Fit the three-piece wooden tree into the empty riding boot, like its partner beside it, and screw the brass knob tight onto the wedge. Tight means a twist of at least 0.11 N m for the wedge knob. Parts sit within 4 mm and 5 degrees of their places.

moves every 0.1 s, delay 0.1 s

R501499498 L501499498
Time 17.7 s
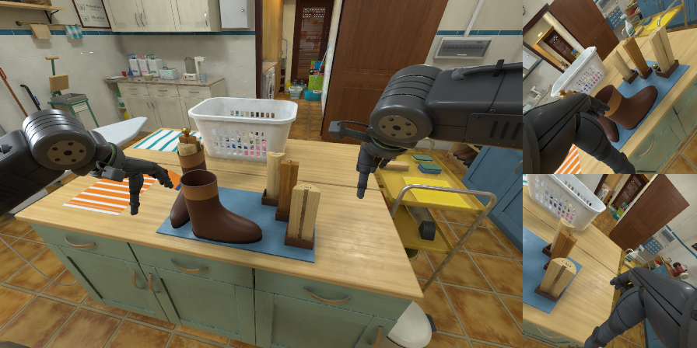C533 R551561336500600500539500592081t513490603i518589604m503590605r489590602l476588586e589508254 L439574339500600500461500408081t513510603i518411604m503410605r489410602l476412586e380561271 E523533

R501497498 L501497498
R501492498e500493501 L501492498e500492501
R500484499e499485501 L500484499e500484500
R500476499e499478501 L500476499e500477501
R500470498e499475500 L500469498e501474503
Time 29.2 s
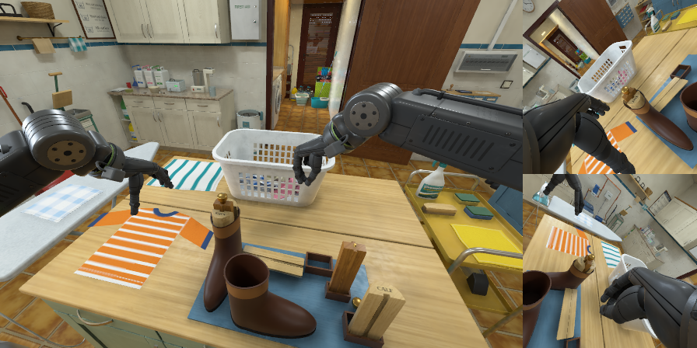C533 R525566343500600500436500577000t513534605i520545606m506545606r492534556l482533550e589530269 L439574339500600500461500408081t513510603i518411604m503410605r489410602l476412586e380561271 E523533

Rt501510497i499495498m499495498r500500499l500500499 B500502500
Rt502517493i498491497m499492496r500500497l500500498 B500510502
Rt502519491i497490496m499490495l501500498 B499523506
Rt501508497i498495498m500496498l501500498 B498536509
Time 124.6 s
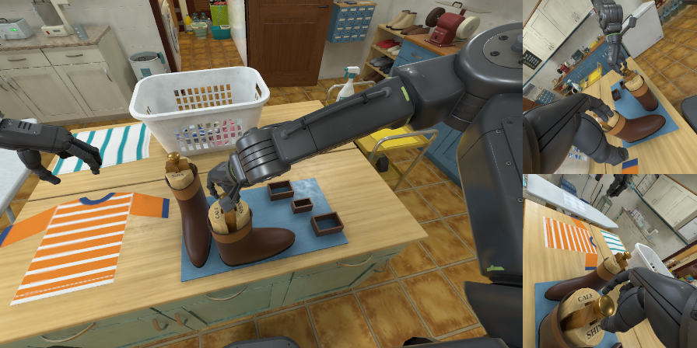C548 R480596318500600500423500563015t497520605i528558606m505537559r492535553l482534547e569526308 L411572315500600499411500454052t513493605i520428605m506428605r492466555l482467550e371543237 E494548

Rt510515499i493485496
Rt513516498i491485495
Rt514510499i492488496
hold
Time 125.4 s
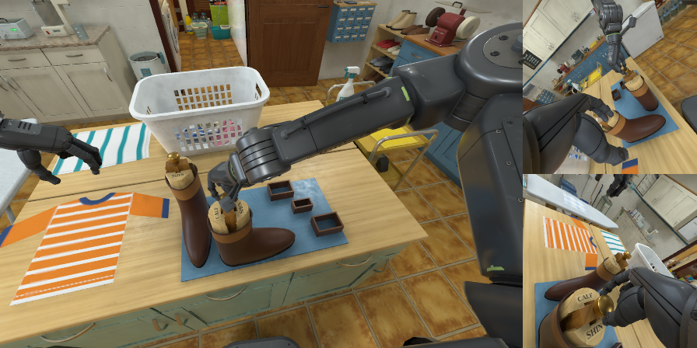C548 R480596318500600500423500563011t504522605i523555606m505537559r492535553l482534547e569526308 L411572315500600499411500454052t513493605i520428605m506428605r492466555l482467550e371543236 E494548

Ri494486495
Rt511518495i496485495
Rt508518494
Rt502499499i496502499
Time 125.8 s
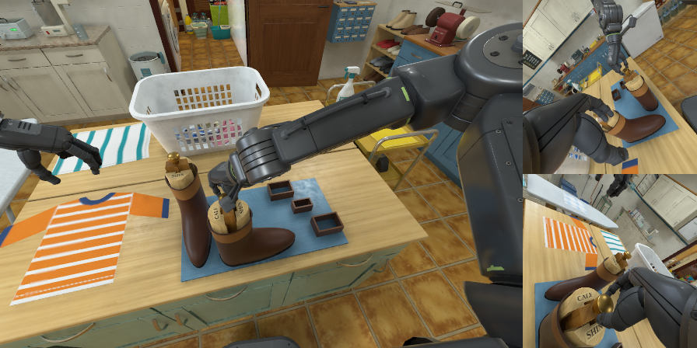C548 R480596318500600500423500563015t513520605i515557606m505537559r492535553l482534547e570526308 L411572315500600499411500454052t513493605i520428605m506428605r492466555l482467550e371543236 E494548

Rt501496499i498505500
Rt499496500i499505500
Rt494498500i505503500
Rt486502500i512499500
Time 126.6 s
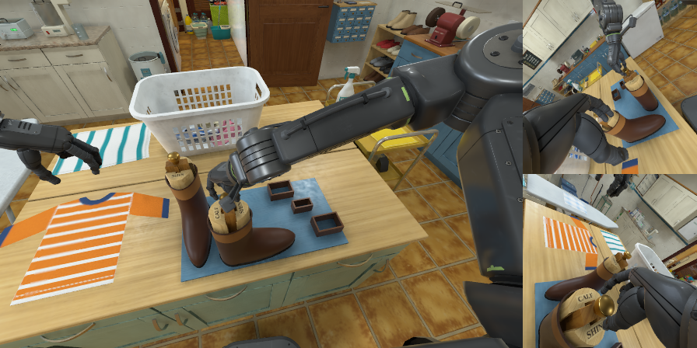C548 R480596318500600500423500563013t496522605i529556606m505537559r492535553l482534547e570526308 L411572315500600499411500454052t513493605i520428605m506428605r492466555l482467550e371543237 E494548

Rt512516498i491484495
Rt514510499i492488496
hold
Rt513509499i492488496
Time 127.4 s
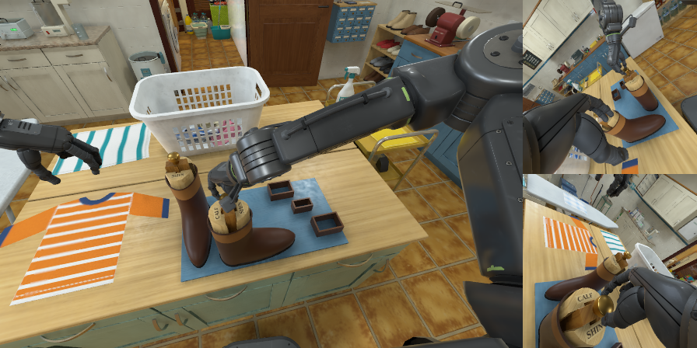C548 R480596318500600500423500563013t506521605i521556606m505537559r492535553l482534547e570526308 L411572315500600499411500454052t513493605i520428605m506428605r492466555l482467550e371543236 E494548

Ri495485495
Rt509518494
Rt503500499i497501500
Rt501497499i498504500
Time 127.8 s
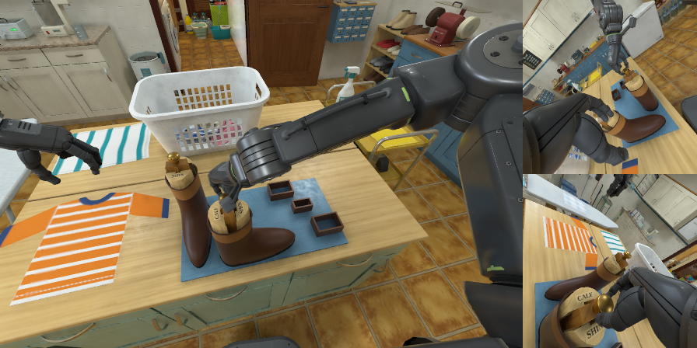C548 R480596318500600500423500563015t514520605i513557605m505537559r492535553l482534547e570526308 L411572315500600499411500454052t513493605i520428605m506428605r492466555l482467550e371543236 E494548

Rt500496500i499505500
Rt496497500i502503500
Rt489500500i510500500
Rt483505500i515496500
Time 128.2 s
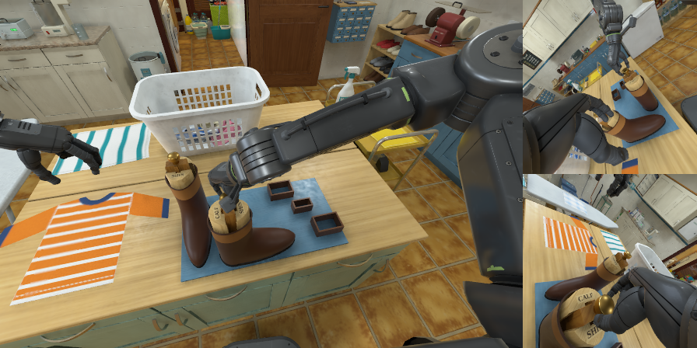C548 R480596318500600500423500563021t514516605i512562605m505537559r492535553l482534547e570526308 L411572315500600499411500454052t513493605i520428605m506428605r492466555l482467550e371543237 E494548

Rt484508500i514493500
Rt492509500i507492500
Rt504512499i499488498
Rt511516499i492485496
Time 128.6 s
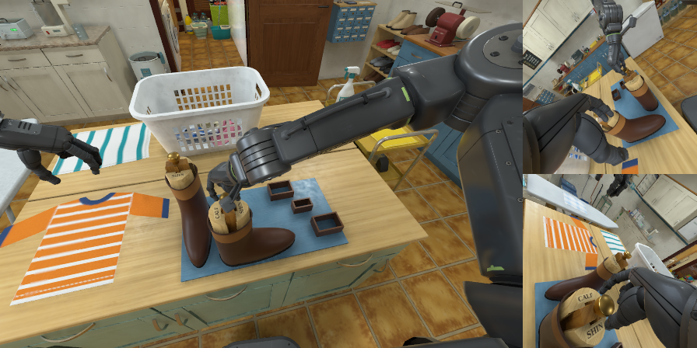C548 R480596318500600500423500563010t496524605i529555606m505537559r492535553l482534547e570526308 L411572315500600499411500454052t513493605i520428605m506428605r492466555l482467550e371543237 E494548

Rt512515498i491485495
Rt513509499i492488496
Rt514509499i493488496
Rt515510498i493488495
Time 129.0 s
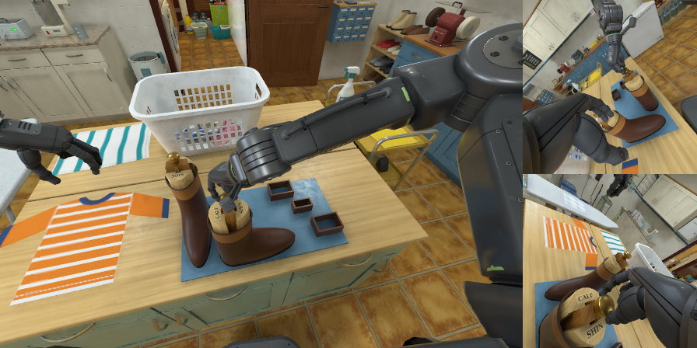C548 R480596318500600500423500563007t500526605i526553606m505537559r492535553l482534547e570526308 L411572315500600499411500454052t513493605i520428605m506428605r492466555l482467550e371543237 E494548

Rt514512497i493488495
Rt514514496i493487495
Rt513515495i493486495
Rt513516495i494485495
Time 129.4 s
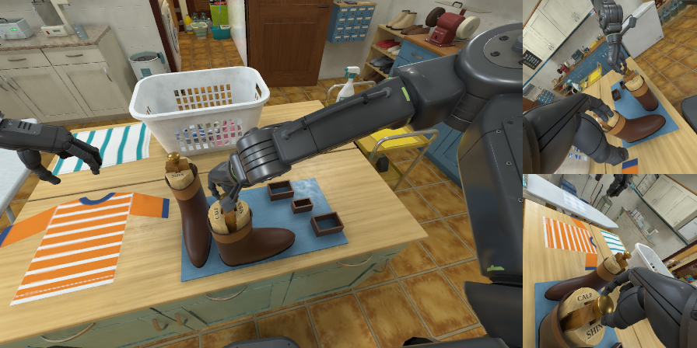C548 R480596318500600500423500563013t506521605i521556606m505537559r492535553l482534547e570526308 L411572315500600499411500454052t513493605i520428605m506428605r492466555l482467550e371543236 E494548

hold
Ri498484495
Rt502499499i497503500
Rt500496499i498506500
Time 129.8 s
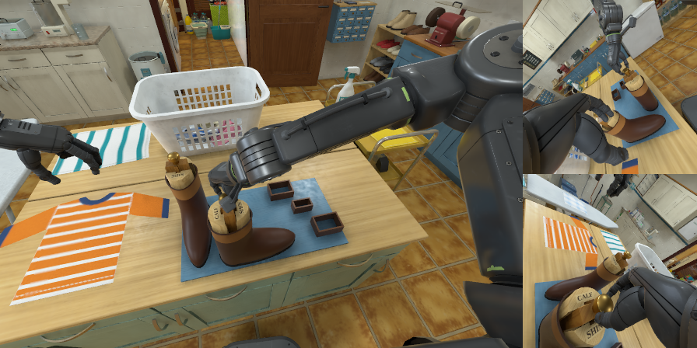C548 R480596318500600500423500563015t515520605i513557606m505537559r492535553l482534547e570526308 L411572315500600499411500454052t513493605i520428605m506428605r492466555l482467550e371543236 E494548

Rt498496500i501505500
Rt492498500i507502500
R501500499t485502500i513497500
Rt483507500i516493500
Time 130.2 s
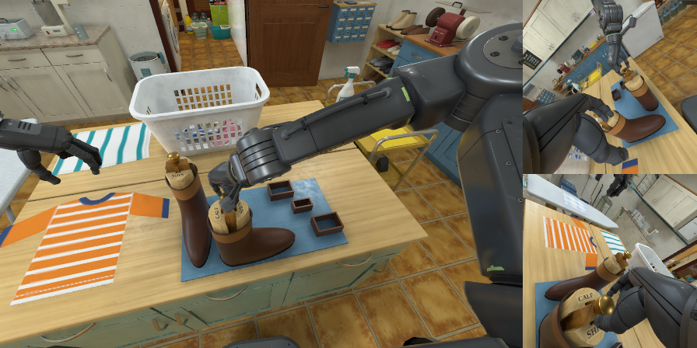C548 R480596318500600500423500563022t510516605i517562606m505537559r492535553l482534547e570526308 L411572315500600499411500454052t513493605i520428605m506428605r492466555l482467550e371543237 E494548

Rt488509500i510492500
Rt499511500i502490499
Rt508515499i494486497
Rt512516498i491485495
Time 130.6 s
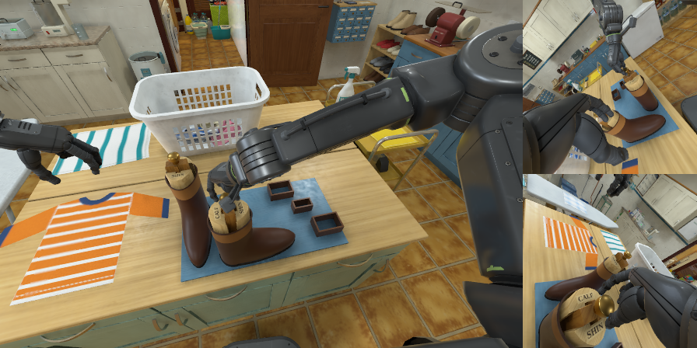C548 R480596318500600500423500563007t497525605i528553605m505537559r492535553l482534547e569526308 L411572315500600499411500454052t513493605i520428605m506428605r492466555l482467550e371543237 E494548

Rt514510499i492488496
hold
Rt514510498i492488495
Rt513512497i492488495
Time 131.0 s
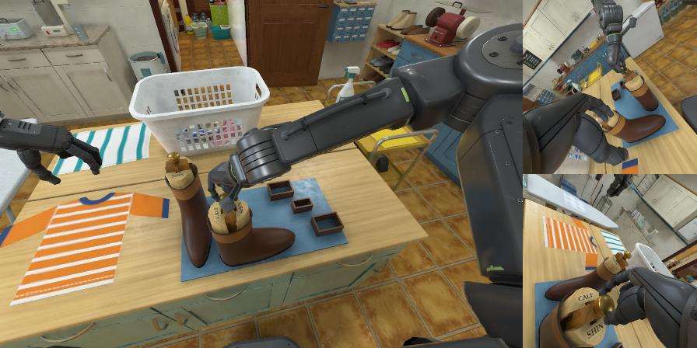C548 R480596318500600500423500563008t501524605i526553606m505537559r492535553l482534547e569526308 L411572315500600499411500454052t513493605i520428605m506428605r492466555l482467550e371543236 E494548

Rt514513496i492488494
Rt514515495i493487494
Ri494486495
Rt510518494i495485495
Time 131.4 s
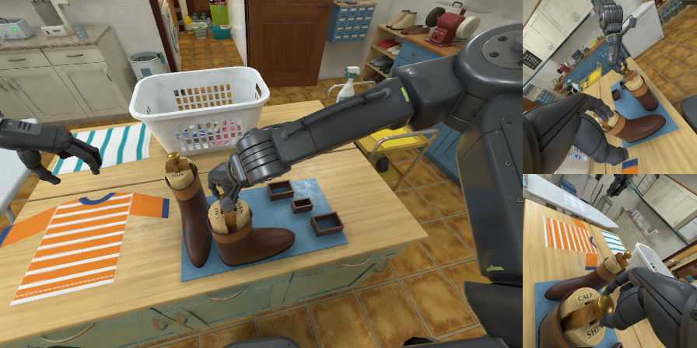C548 R480596318500600500423500563014t509520605i518557605m505537559r492535553l482534547e570526308 L411572315500600499411500454052t513493605i520428605m506428605r492466555l482467550e371543236 E494548

Rt508518494
Rt502500499i497501500
Rt500496499i499505500
Rt499496500
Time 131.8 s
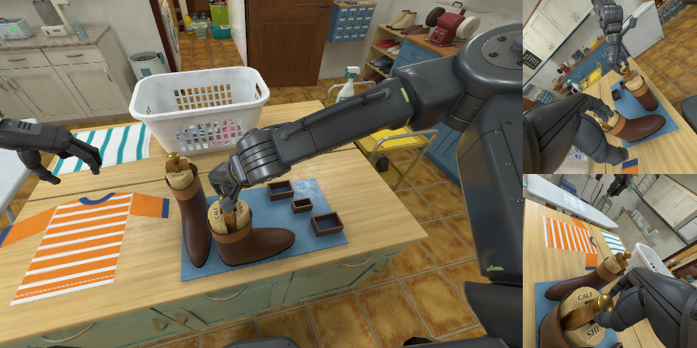C548 R480596318500600500423500563017t515519605i512559605m505537559r492535553l482534547e570526308 L411572315500600499411500454052t513493605i520428605m506428605r492466555l482467550e371543236 E494548

Rt495497500i504503500
Rt488501500i511499500
Rt483506500i516495500
Rt485508500i514493500
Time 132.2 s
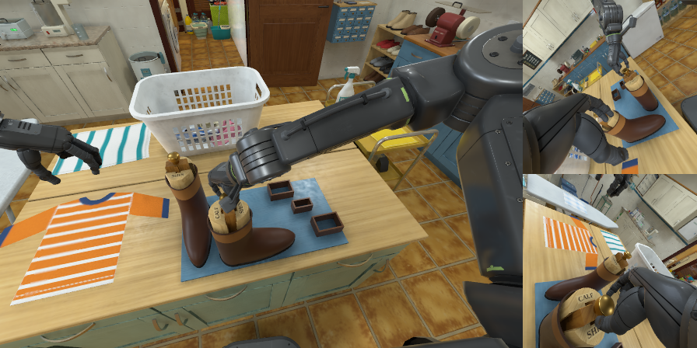C548 R480596318500600500423500563021t507516604i519562605m505537559r492535553l482534547e569526308 L411572315500600499411500454052t513493605i520428605m506428605r492466555l482467550e371543237 E494548

Rt494510500i506491500
Rt505513500i497488498
Rt512516499i491484496
Rt514510499
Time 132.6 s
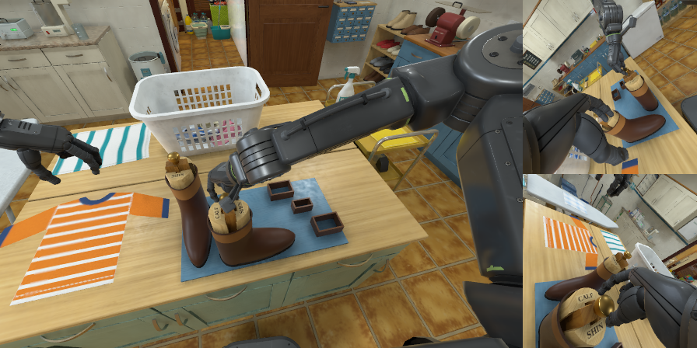C548 R480596318500600500423500563006t498526605i528552605m505537559r492535553l482534547e569526308 L411572315500600499411500454052t513493605i520428605m506428605r492466555l482467550e371543237 E494548

hold
Rt513509498i492489495
Rt513511498
Rt514512497i492488495
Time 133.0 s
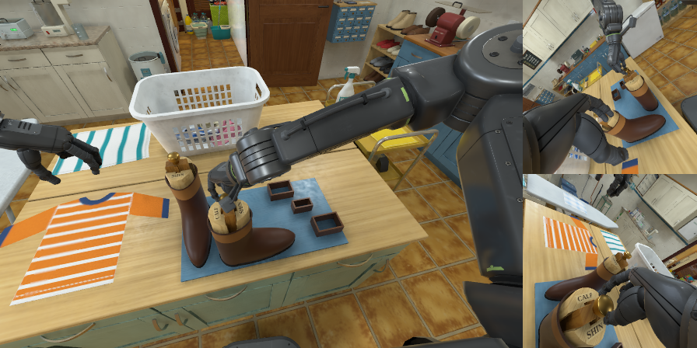C548 R480596318500600500423500563009t502524605i525553606m505537559r492535553l482534547e570526308 L411572315500600499411500454052t513493605i520428605m506428605r492466555l482467550e371543236 E494548

Rt514514496i493487495
Rt513515495i493486495
Rt512517495i494485495
Rt510518494
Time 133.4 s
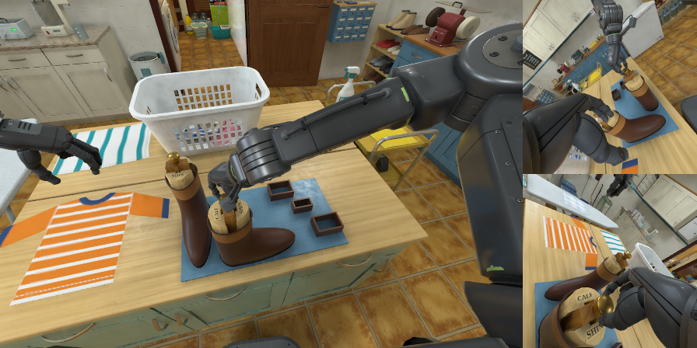C548 R480596318500600500423500563015t509520605i517557606m505537559r492535553l482534547e569526308 L411572315500600499411500454052t513493605i520428605m506428605r492466555l482467550e371543236 E494548

Rt504501499i496502500
Rt502498499i498504500
Rt500496500i498505500
Rt498497500i502503500
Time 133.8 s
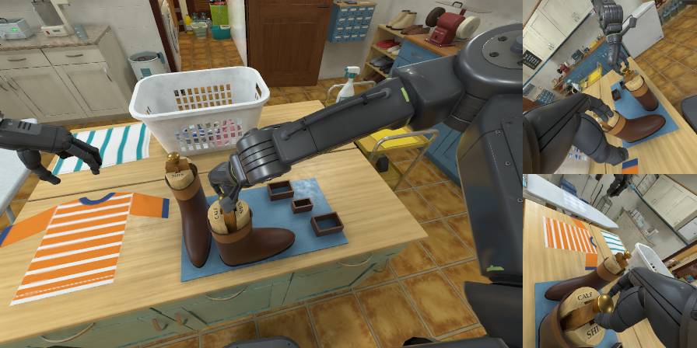C548 R480596318500600500423500563018t514518605i512560606m505537559r492535553l482534547e570526308 L411572315500600499411500454052t513493605i520428605m506428605r492466555l482467550e371543236 E494548

Rt491499500i508501500
Rt484504500i514496500
Rt483508500i515493500
Rt490509500i509492500
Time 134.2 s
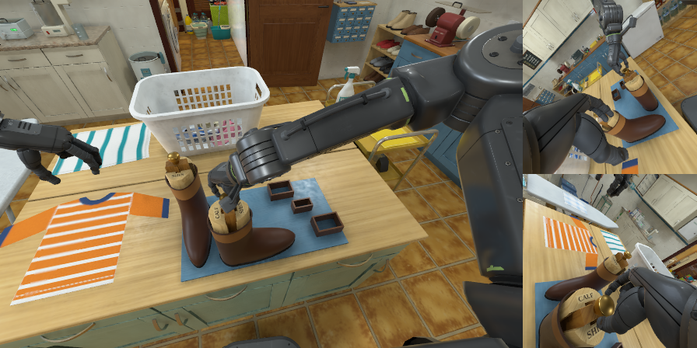C548 R480596318500600500423500563020t506517605i520562606m505537559r492535553l482534547e570526308 L411572315500600499411500454052t513493605i520428605m506428605r492466555l482467550e371543237 E494548

Rt501512500i501489499
Rt510515499i493486496
Rt512516498i491485495
Rt514509499i492488495
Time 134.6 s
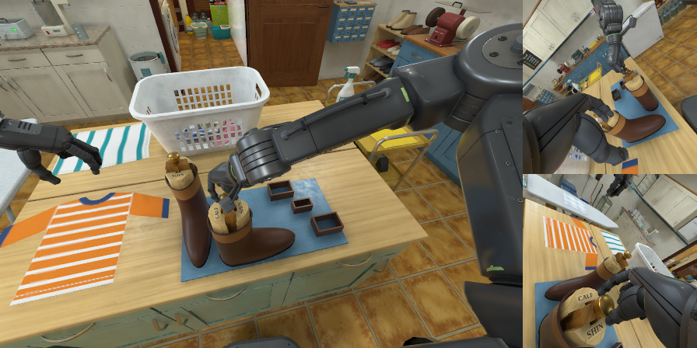C548 R480596318500600500423500563005t498527605i528552605m505537559r492535553l482534547e569526308 L411572315500600499411500454052t513493605i520428605m506428605r492466555l482467550e371543237 E494548

Rt514509499
Rt514510498i492488495
Rt514512497i492488495
Rt514513496i491488495
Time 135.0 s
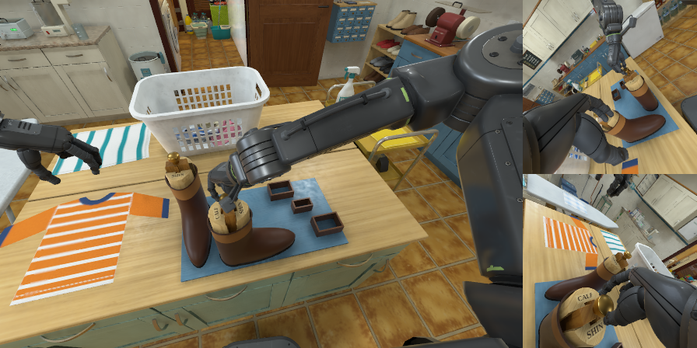C548 R480596318500600500423500563009t502524605i525554606m505537559r492535553l482534547e570526308 L411572315500600499411500454052t513493605i520428605m506428605r492466555l482467550e371543236 E494548

Rt514515495
Rt513516495i494486495
Ri496484495
Rt508518494i498484495
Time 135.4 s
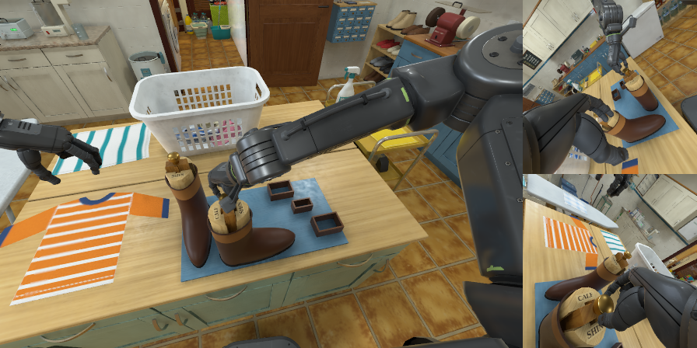C548 R480596318500600500423500563015t512520605i516558606m505537559r492535553l482534547e569526308 L411572315500600499411500454052t513493605i520428605m506428605r492466555l482467550e371543236 E494548

Rt502499499i498502500
Rt500496499i499505500
Rt498496500
Rt493498500i505503500
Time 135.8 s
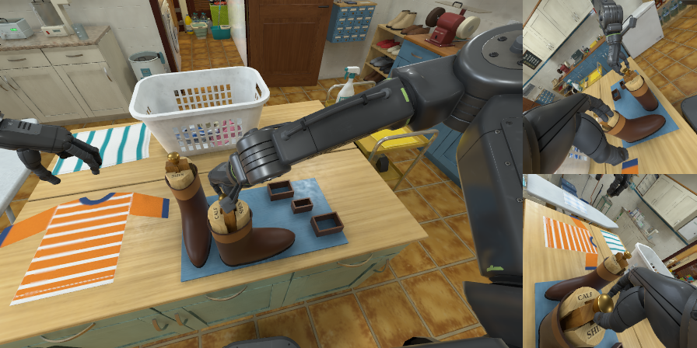C548 R480596318500600500423500563019t515517604i512561606m505537559r492535553l482534547e569526308 L411572315500600499411500454052t513493605i520428605m506428605r492466555l482467550e371543236 E494548

Rt486502500i512498500
Rt483506500i517494500
Rt487509500i512492500
Rt496510500i504491499
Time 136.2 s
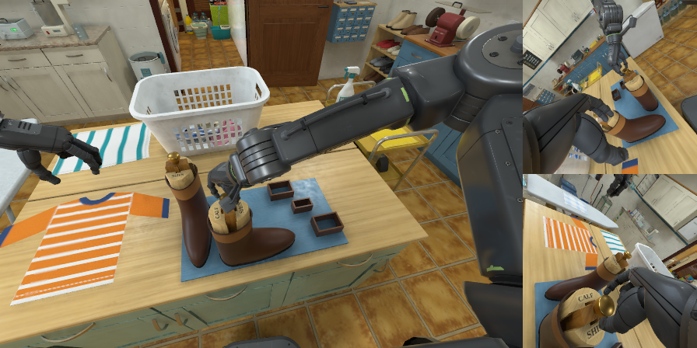C548 R480596318500600500423500563017t499519605i527559606m505537559r492535553l482534547e569526308 L411572315500600499411500454052t513493605i520428605m506428605r492466555l482467550e371543237 E494548

Rt506514499i495487497
Rt512516498i491484495
Rt514510499i492488496
hold
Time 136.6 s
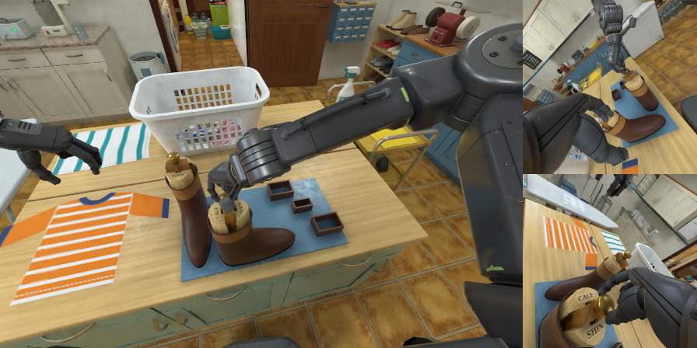C548 R480596318500600500423500563005t499527605i527552605m505537559r492535553l482534547e569526308 L411572315500600499411500454052t513493605i520428605m506428605r492466555l482467550e371543237 E494548

Rt514510499
Rt514512497i493488495
Rt514513496i492488495
Rt514514496i491488495
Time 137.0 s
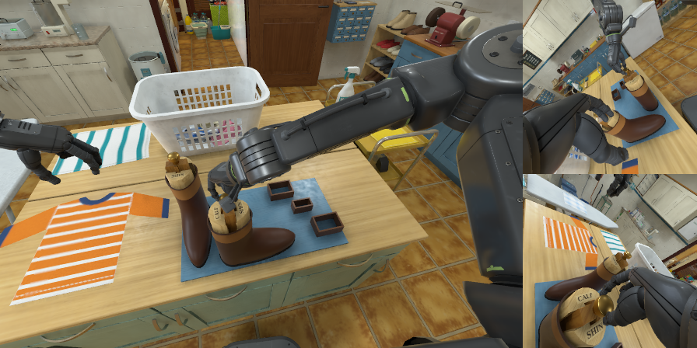C548 R480596318500600500423500563010t503523605i524554605m505537559r492535553l482534547e570526308 L411572315500600499411500454052t513493605i520428605m506428605r492466555l482467550e371543236 E494548

Rt513515495
Rt512517495i495485495
Ri497484495
Rt503500499i496501500
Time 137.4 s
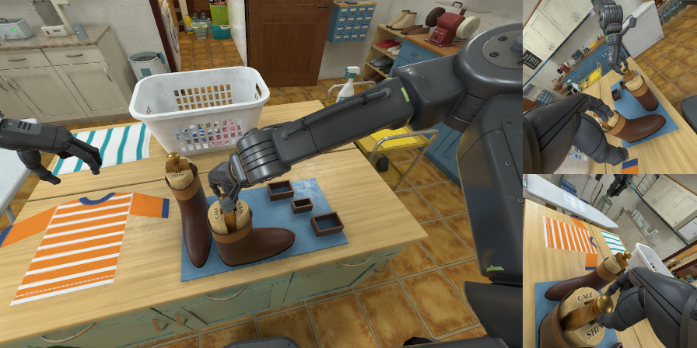C548 R480596318500600500423500563015t513520605i515557605m505537559r492535553l482534547e570526308 L411572315500600499411500454052t513493605i520428605m506428605r492466555l482467550e371543236 E494548

Rt501497499i498504500
Rt500496499i499505500
Rt496497500i503504500
Rt489500500i510501500
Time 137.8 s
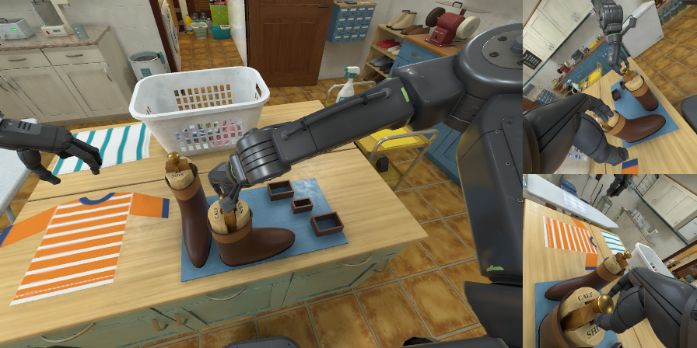C548 R480596318500600500423500563021t515517604i512562606m505537559r492535553l482534547e569526308 L411572315500600499411500454052t513493605i520428605m506428605r492466555l482467550e371543236 E494548

R501500499t483505500i515496500
Rt484508500i514492500
Rt492509500i507491500
Rt503512500i499488498
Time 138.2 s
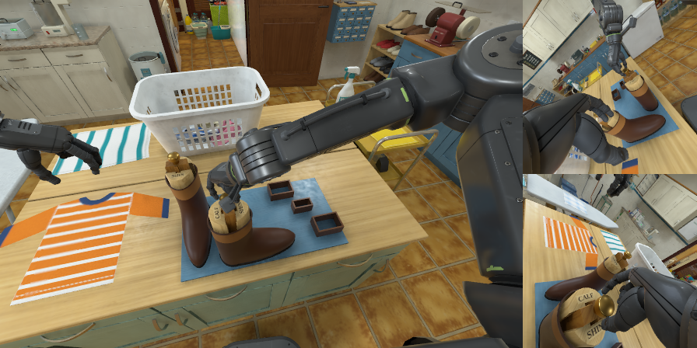C548 R480596318500600500423500563016t498519605i527559606m505537559r492535553l482534547e569526308 L411572315500600499411500454052t513493605i520428605m506428605r492466555l482467550e371543237 E494548

Rt511516499i492485496
Rt512515498i491485495
Rt514510499i493488496
Ri493489496
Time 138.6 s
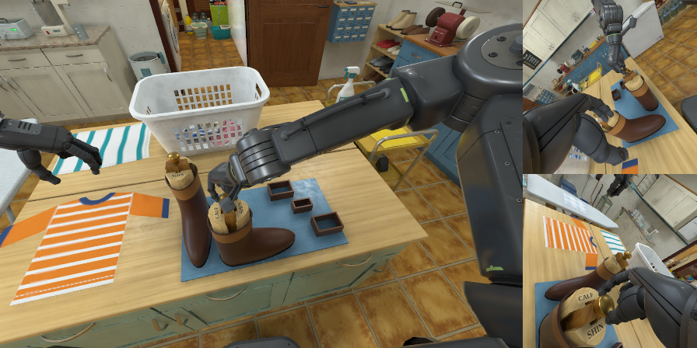C548 R480596318500600500423500563005t498527605i526552605m505537559r492535553l482534547e569526308 L411572315500600499411500454052t513493605i520428605m506428605r492466555l482467550e371543237 E494548

Rt515510498i493489495
Rt515512497i492488495
Rt514513496i492487495
Rt513515495i492486495
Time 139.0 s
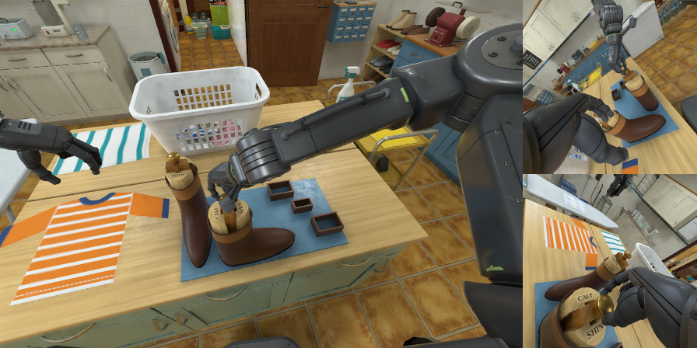C548 R480596318500600500423500563011t503523605i524555606m505537559r492535553l482534547e569526308 L411572315500600499411500454052t513493605i520428605m506428605r492466555l482467550e371543236 E494548

Rt512517495
Rt510518494i496485495
Rt508519494
Rt502499499i497503500
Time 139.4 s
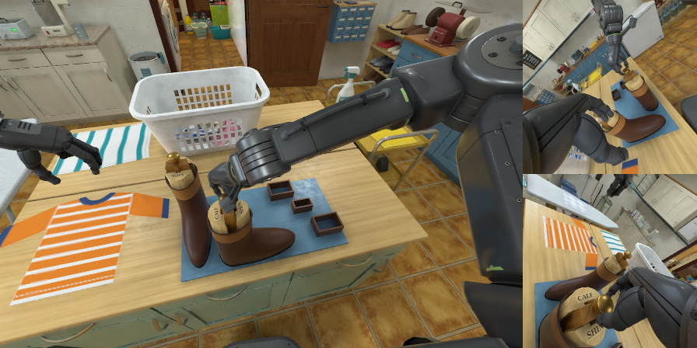C548 R480596318500600500423500563015t512520605i514557606m505537559r492535553l482534547e569526308 L411572315500600499411500454052t513493605i520428605m506428605r492466555l482467550e371543236 E494548

Rt500496499i499506500
Rt498496500i501505500
Rt492498500i507502500
Rt486503500i514497500
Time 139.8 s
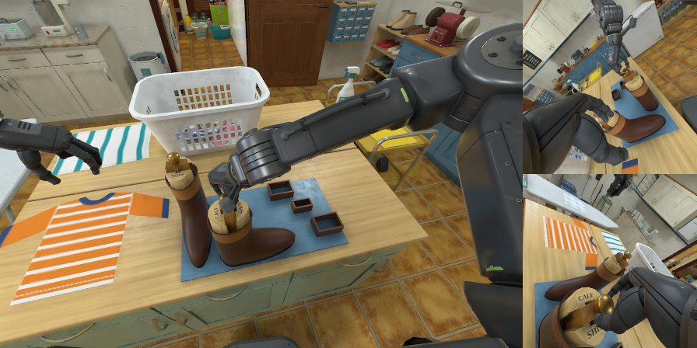C548 R480596318500600500423500563021t514517604i512562605m505537559r492535553l482534547e569526308 L411572315500600499411500454052t513493605i520428605m506428605r492466555l482467550e371543236 E494548

Rt483507500i516493500
Rt488509500i510492500
Rt498511500i501490499
Rt508515499i494486497
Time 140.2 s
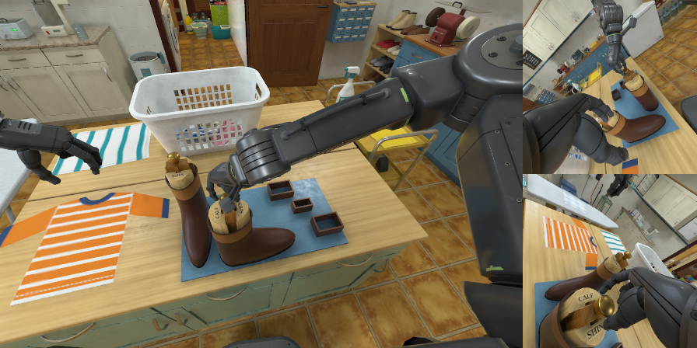C548 R480596318500600500423500563012t496522605i529555606m505537559r492535553l482534547e569526308 L411572315500600499411500454052t513493605i520428605m506428605r492466555l482467550e371543237 E494548

Rt512516498i491485495
Rt514510499i493488496
Rt514509499i493488496
Rt514510498i492488495
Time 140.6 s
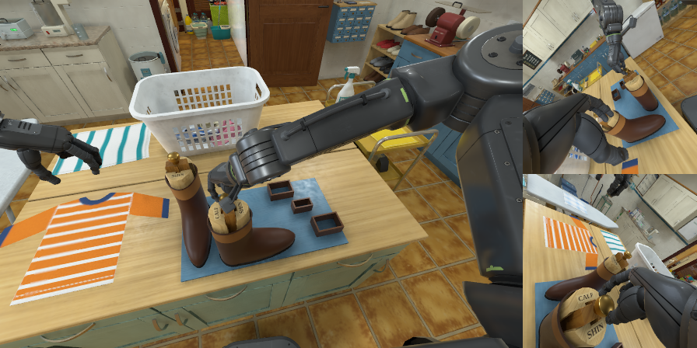C548 R480596318500600500423500563007t500526605i527552606m505537559r492535553l482534547e569526308 L411572315500600499411500454052t513493605i520428605m506428605r492466555l482467550e371543237 E494548

Rt514512497
Rt514513496i492488494
Rt514515495i493487494
Ri493486495
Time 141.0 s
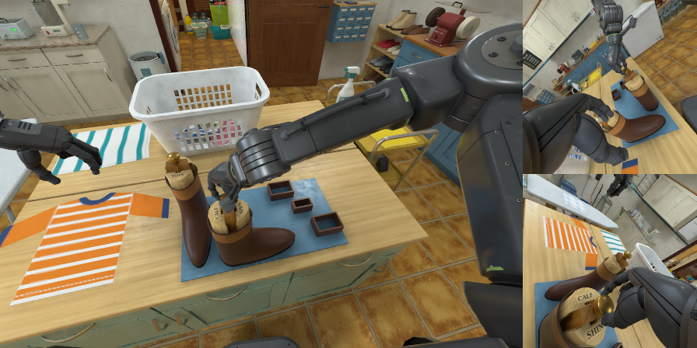C548 R480596318500600500423500563013t506521605i521556605m505537559r492535553l482534547e569526308 L411572315500600499411500454052t513493605i520428605m506428605r492466555l482467550e371543236 E494548

Rt511517494
hold
Rt502500499i498501500
Rt500496500i498505500
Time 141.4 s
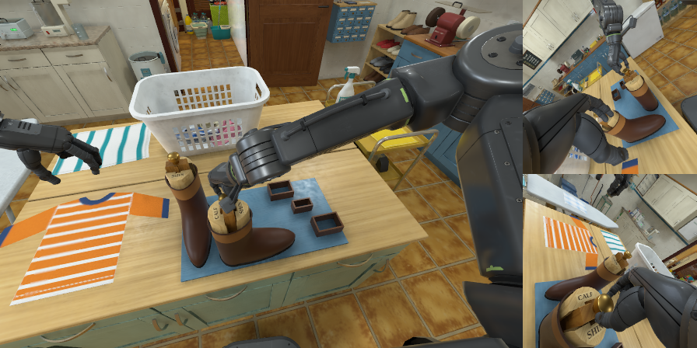C548 R480596318500600500423500563015t515520605i513558605m505537559r492535553l482534547e569526308 L411572315500600499411500454052t513493605i520428605m506428605r492466555l482467550e371543236 E494548

hold
Rt495497500i504503500
Rt488501500i511499500
R502500499t483505500i516495500
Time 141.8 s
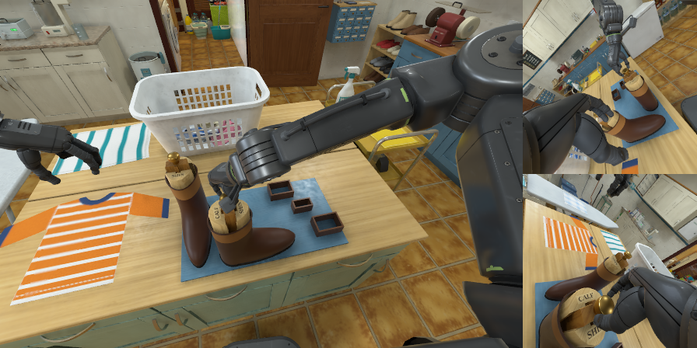C548 R480596318500600500423500563022t512516605i514563605m505537559r492535553l482534547e569526308 L411572315500600499411500454052t513493605i520428605m506428605r492466555l482467550e371543237 E494548

Rt485508499i513493500
Rt494510500i506491500
Rt505513500i497488498
Rt512516499i492484496
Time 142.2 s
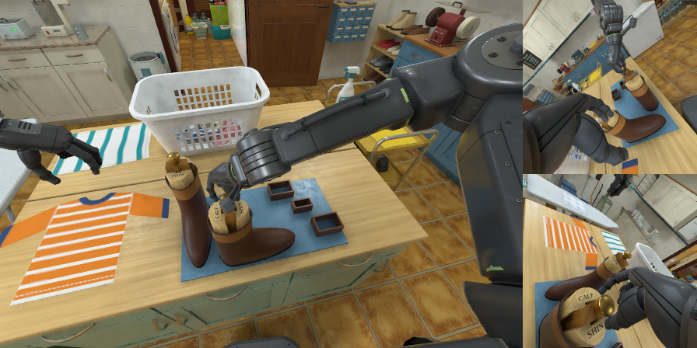C548 R480596318500600500423500563009t497524605i529554606m505537559r492535553l482534547e569526308 L411572315500600499411500454052t513493605i520428605m506428605r492466555l482467550e371543236 E494548

Rt514510499i492488496
hold
Rt513509498i492488495
Rt513511498i492488495
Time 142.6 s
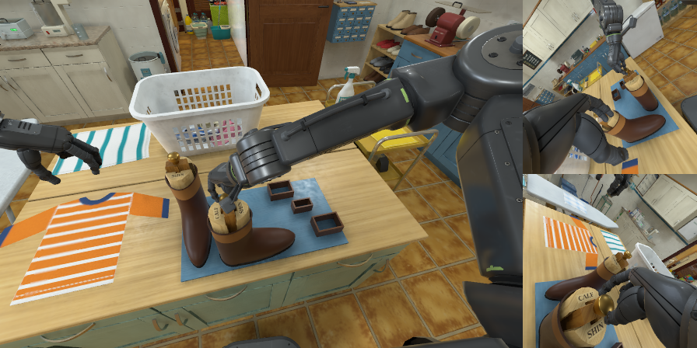C548 R480596318500600500423500563008t501525605i526553606m505537559r492535553l482534547e569526308 L411572315500600499411500454052t513493605i520428605m506428605r492466555l482467550e371543236 E494548

Rt513513497i491488495
Rt514514496
Rt513516495i493486495
Rt512517495i495485495
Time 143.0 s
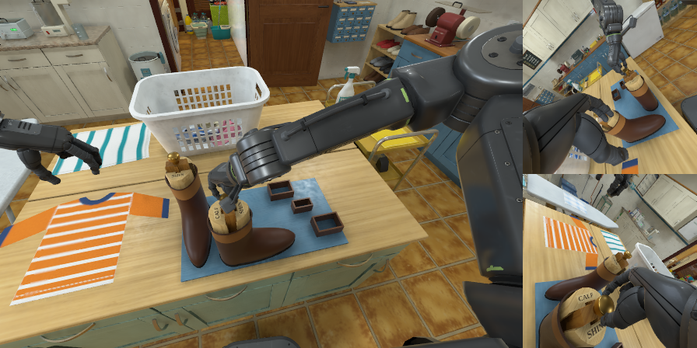C548 R480596318500600500423500563014t507520605i519556606m505537559r492535553l482534547e570526308 L411572315500600499411500454052t513493605i520428605m506428605r492466555l482467550e371543236 E494548

Rt510518494
Rt503501499i497501500
Rt501498499i499504500
Rt500496500i499505500
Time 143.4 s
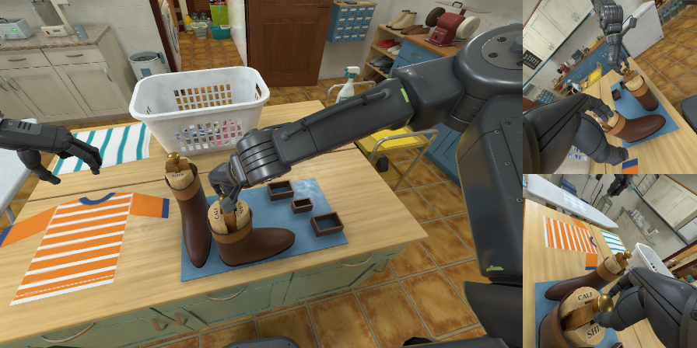C548 R480596318500600500423500563017t515519605i512559606m505537559r492535553l482534547e570526308 L411572315500600499411500454052t513493605i520428605m506428605r492466555l482467550e371543236 E494548

Rt497497500i501503500
Rt490499500i508501500
Rt484504500i514496500
Rt484508500i516493500
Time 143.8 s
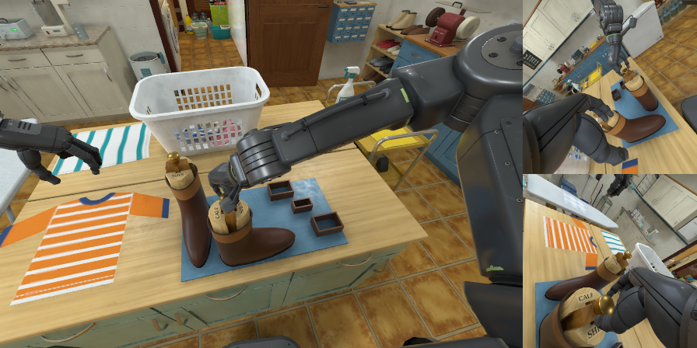C548 R480596318500600500423500563021t509516605i517562606m505537559r492535553l482534547e569526308 L411572315500600499411500454052t513493605i520428605m506428605r492466555l482467550e371543237 E494548

Rt490509499i509492499
Rt501512499i501489498
Rt510515499i493486496
Rt512515498i491485495
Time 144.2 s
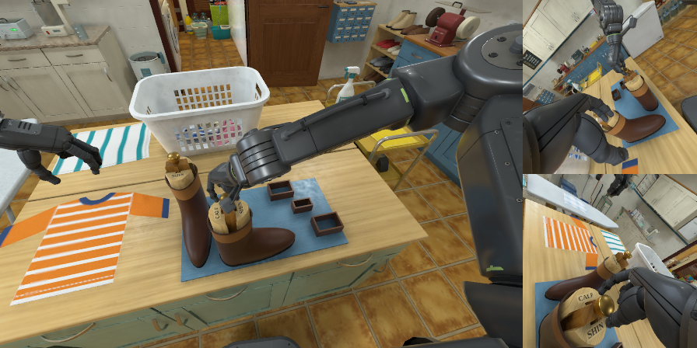C548 R480596318500600500423500563008t497525604i529553605m505537559r492535553l482534547e569526308 L411572315500600499411500454052t513493605i520428605m506428605r492466555l482467550e371543237 E494548

Rt513509500i492488497
Rt514509499i493489496
Rt514509498i492489495
Rt514511497i492488495
